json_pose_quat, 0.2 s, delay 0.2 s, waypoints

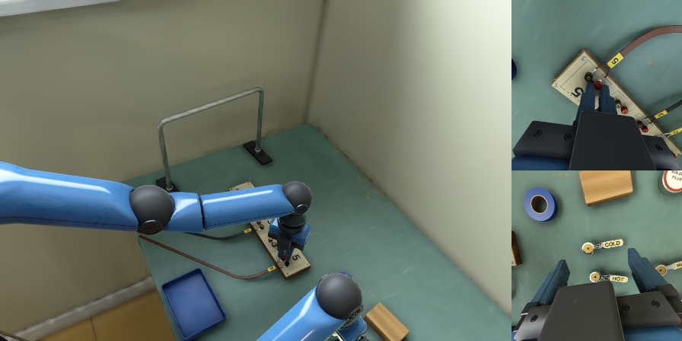R 596 -288 94, 29 -4 -96, -10 -100 1, 94. L 661 -50 36, 0 0 -100, -42 91 0, 11. Camera 210 -399 888, 49 52 -70, 76 -64 5
{"right": {"position": [0.596, -0.288, 0.094], "rotation": [0.012, 0.988, -0.048, 0.149], "gripper": 0.094}, "left": {"position": [0.661, -0.050, 0.036], "rotation": [0.002, 0.215, -0.977, 0.000], "gripper": 0.011}}

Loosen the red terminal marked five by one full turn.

{"right": {"position": [0.597, -0.288, 0.094]}, "left": {"position": [0.658, -0.046, 0.036], "rotation": [0.002, 0.441, -0.897, 0.000], "gripper": 0.000}}
